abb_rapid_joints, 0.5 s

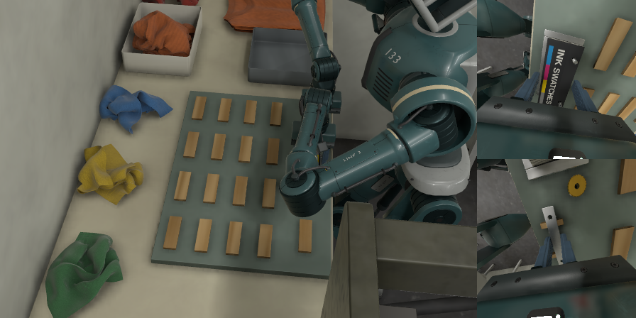R joints 87 37 -128 137 -122 66 21, 238 -141 38, -1 0 -100, 100 -6 -1, 17. L joints 68 24 -94 126 66 -92 9, 273 41 82, 0 1 -100, 100 -7 0, 64. Torso joints 429. Base. Camera 439 1241 1334, 1 -69 -72, -100 -4 2
T_ROB_R: MoveAbsJ [87.1,37.0,-127.9,136.8,-122.1,65.8,20.8], vmax, fine, tool0;
T_ROB_R: g_MoveTo 17.3;
T_ROB_L: MoveAbsJ [67.6,24.0,-94.2,125.9,65.6,-91.7,8.5], vmax, fine, tool0;
T_ROB_L: g_MoveTo 64.0;
Set_torso [428.8];
Set_base [0.0,0.0,0.0];

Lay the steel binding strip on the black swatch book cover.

T_ROB_R: MoveAbsJ [96.1,37.1,-120.8,140.2,-107.8,69.0,18.2], vmax, fine, tool0;
T_ROB_R: g_MoveTo 12.0;
T_ROB_L: MoveAbsJ [70.6,36.6,-90.8,132.4,70.0,-91.7,1.9], vmax, fine, tool0;
Set_base [-0.2,0.0,0.0];
